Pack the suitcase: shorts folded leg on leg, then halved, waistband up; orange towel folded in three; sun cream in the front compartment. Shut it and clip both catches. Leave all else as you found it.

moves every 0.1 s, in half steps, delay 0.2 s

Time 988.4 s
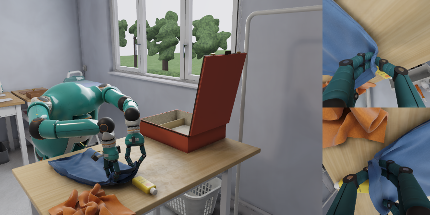C515 R446646508514599493437514576000t500495644i512511645m488512645e364596521 L467645534507596472600492499000t500503644i512487646m488486646e443593623

R491470511493502490500 L496476505499504496500
R493472510494504495500 L499478508497502495500
R492468513494504495500 L497474512494502495500
R487456519491506491500 L489462515491504491500
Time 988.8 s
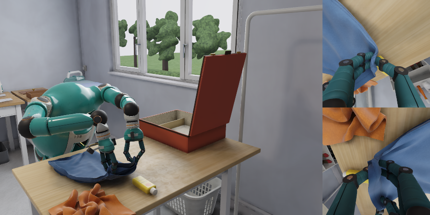C515 R444639510522596486439525575000t500495644i512511645m488512645e357594519 L466640535508596473600491497000t500503644i512487646m488486646e445591624

R482450523490508490500 L485454520491506491500
R480446527490506490500 L484446522491506491500
R480448527491506491500 L484446522491506491500
R479452525493506493500 L485448520491506491500
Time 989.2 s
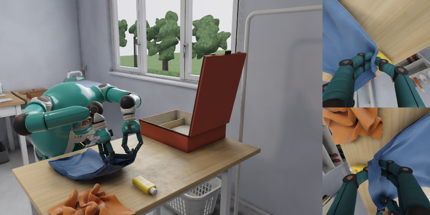C515 R440627516529593477445536576000t500495644i512511645m488512645e352589518 L463628540514592465598483494000t500503644i512487646m488486646e457590633

R484460522494504495500 L488456518494504495500
R487468517495504496500 L490466514495502496500
R493480510498502497500 L494478509498502497500
L498490504
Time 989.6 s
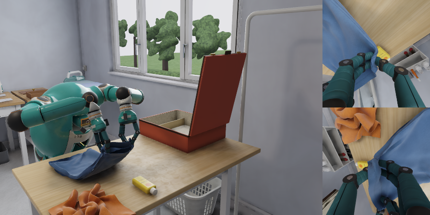C515 R437620520532591472449541576000t500495644i512511645m488512645e349586517 L460620543517590460597478493000t500503644i512487646m488486646e462587638

hold
hold
hold
hold
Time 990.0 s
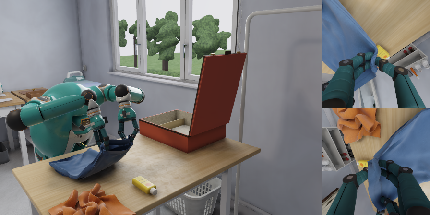C515 R436619520533590472450542576000t500495644i512511645m488512645e348585517 L460619543518590460597478492000t500503644i512487646m488486646e462586638

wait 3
R496482508498500497500 L496484505497500500500
R493464515495502496500 L494464512495500496500
R490442524494502495500 L490444524493500493500
R489430530493500493500 L489432533493500493500
R487424534490500493500 L488426535491500494500
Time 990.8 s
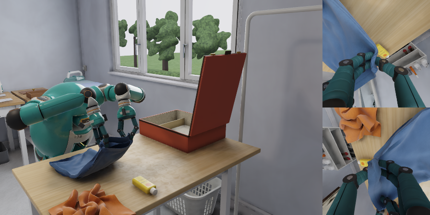C515 R435613522534589470451544575000t500495644i512511645m488512645e348582518 L459613545519588457597476493000t500503644i512487646m488486646e464583641

R488426535490500493500 L487426534490500493500
R490426537491500491500e509464509 L488430535490498493500
R490428537491500491500e511458512 L488428538491498491500
R489426540490502493500e507450513 L489430540491500491500
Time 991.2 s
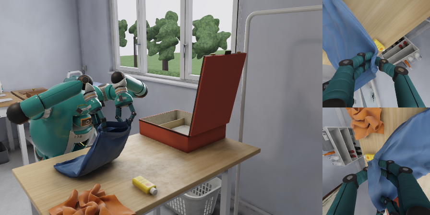C515 R433597530540584464454552572000t500495644i512511645m488511645e349575519 L457597553524584451595470495000t500503644i512487646m488487646e467577647

R490428541490502493500e502440516 L489428540490500493500
R490430541489500491500e500438520 L490432541490500493500
R490430541489500491500e499438523 L489432543489500491500
R490432544490500490500e497436527 L490432544489498491500
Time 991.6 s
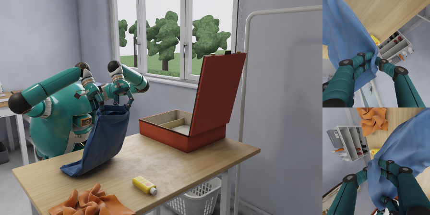C515 R431579540546578456459562567000t500495644i512511645m488511645e350563523 L454580562530577444593463499000t500503644i512487646m488487646e469569653

R492432547490500490500e498434531 L491432546490498490500
R493432549487500489500e503440532 L493434549490498490500
R493432549487502489500e513450532 L494434551489500491500
R494436551487502489500e520458532 L494436551489500491500e503466542
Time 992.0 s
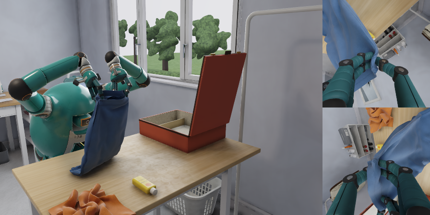C515 R429566548551571451463569563000t500495644i512510645m488511645e350549529 L453567571536570439590457503000t500503644i512487646m488487646e470562660

R496436552489500491500e524460534 L493436552487498489500e500454552
R496442550489500491500e522462534 L496442550489498491500e499458550
R497450544490500493500 L497450544493500493500
R498464531493500493500 L498464531494500495500
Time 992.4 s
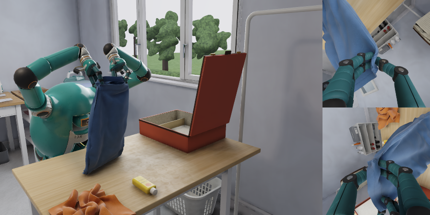C515 R428550561556561444470578555000t500495644i512510645m488511645e355540536 L451551583542560432586450509000t500503644i512487646m488487646e471554670

R498476521 L498476521495500496500
R498488511498500497500 L500488510
hold
L500498500
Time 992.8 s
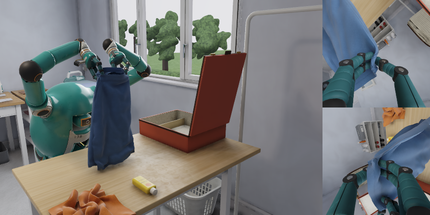C515 R427544566558557442473581553000t500495644i512510645m488511645e357537540 L451545589543557430585448510000t500503644i512487646m488487646e471552674

hold
hold
hold
hold
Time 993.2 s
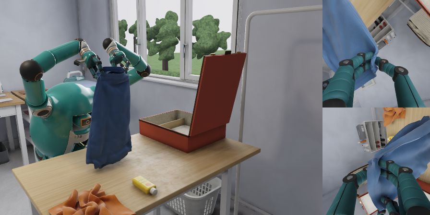C515 R427544566558557442473581552000t500495644i512510645m488511645e357537540 L451545589543557430585448510000t500503644i512487646m488487646e471552674

hold
hold
R500494500 L498496501
R498484501e510496500 L498486501499500498500e498490497
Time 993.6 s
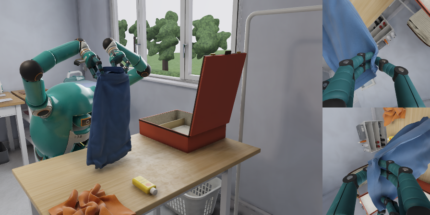C515 R427544566558557442473581552000t500495644i512510645m488511645e357537540 L451545589543557430585448510000t500503644i512487646m488487646e471552674

R495468503499500498500e513484501 L497470502e496476498
R498456504e505468504 L495456503499500498500e492462499
R497446502e500460507 L495446503e489456498
R495446503499500498500e499460508 L497446502499500498500e488456501
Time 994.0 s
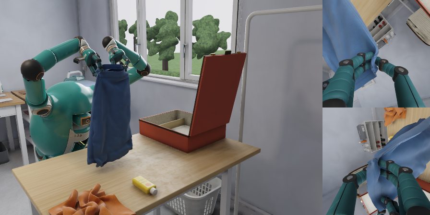C515 R427538566558556442474581552000t500495644i512510645m488511645e358533541 L450538589544556430584447511000t500503644i512487646m488487646e470547674

R497452502e497462507 L498454501e489458505
R498458501e496462505 L498458501e489458508
R497458502499500498500e492458506 L497456502499500498500e488456511
R497454502e489456508 L497454502e486452515
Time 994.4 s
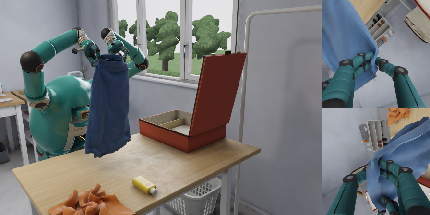C515 R426528567559556441474582552000t500495644i512510645m488511645e358524542 L450528589544555429584447511000t500503644i512487646m488487646e467537675

R497452502e485456510 L497454502e484452516
R498460501e485460510 L500460503e483458517
R500462500e484460512 L501462502e481458518
R503462500e480462514 L502464499e478460521
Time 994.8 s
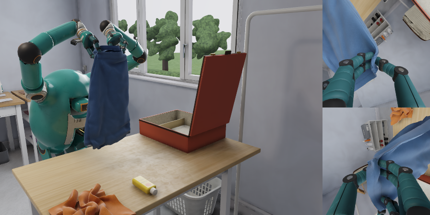C515 R425517567559555441475582551000t500495644i512510645m488511645e355515544 L449518590545555429584446511000t500503644i512487646m488487646e464527678

R505474497501500502500e483472514 L507476495e477470519
R510492493e484484512 L510492493502500503500e478480518
R513506491502500503500e493500505 L513508493e490496510
R510512493 L511514495
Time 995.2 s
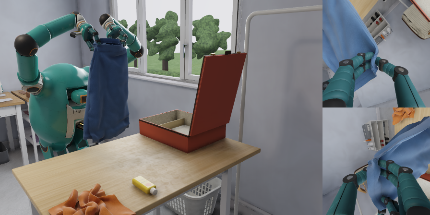C515 R426510567559556441474582552000t500495644i512510645m488511645e351508547 L450511590545555429584446511000t500503644i512487646m488487646e459520682

R503506498 L505508497501500502500
L497490502
R493490505
hold
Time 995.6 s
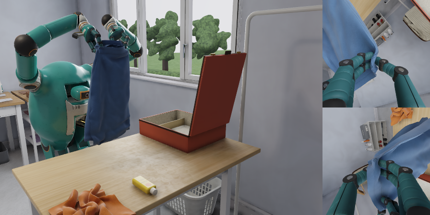C515 R428513565557558442473580553000t500495644i512510645m488511645e351509547 L452514588543557430585448510000t500503644i512487646m488487646e459521682

hold
hold
L500498500
E500499
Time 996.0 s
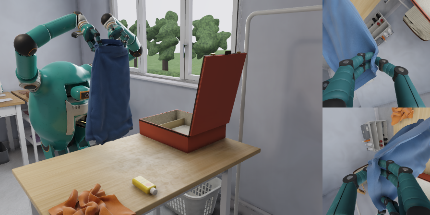C515 R428512566558557442473581553000t500495644i512510645m488511645e351509547 L451513588543557430585448510000t500503644i512487646m488487646e459521683

E500487
E500464
E500444
E500441
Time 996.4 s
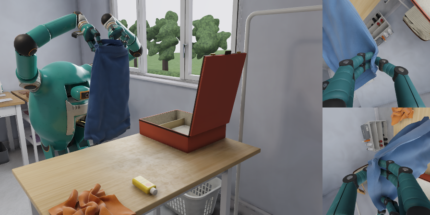C515 R427512566558557442473581552000t500495644i512510645m488511645e351509547 L451513589544557430585448511000t500503644i512487646m488487646e459521683

E500459
hold
hold
hold
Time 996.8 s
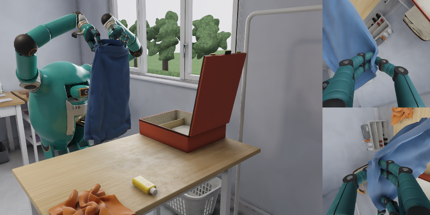C515 R427512566558557442473581552000t500495644i512510645m488511645e351509547 L451513589544557430585448511000t500503644i512487646m488487646e459521683

hold
hold
hold
hold
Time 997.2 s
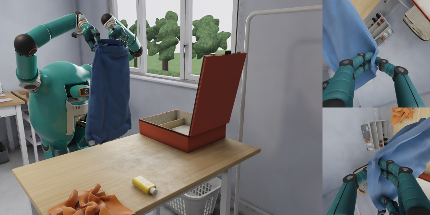C515 R427512566558557442473581552000t500495644i512510645m488511645e351509547 L451513589544557430585448511000t500503644i512487646m488487646e459521683

hold
hold
hold
hold
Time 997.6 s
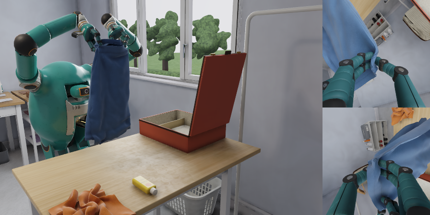C515 R427512566558557442473581552000t500495644i512510645m488511645e351509547 L451513589544557430585448511000t500503644i512487646m488487646e459521683

hold
hold
hold
hold
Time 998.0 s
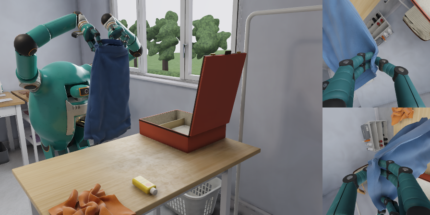C515 R427512566558557442473581552000t500495644i512510645m488511645e351509547 L451513589544557430585448511000t500503644i512487646m488487646e459521683

hold
hold
hold
hold
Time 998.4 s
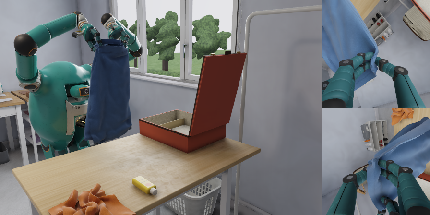C515 R427512566558557442473581552000t500495644i512510645m488511645e351509547 L451513589544557430585448511000t500503644i512487646m488487646e459521683

hold
hold
hold
hold
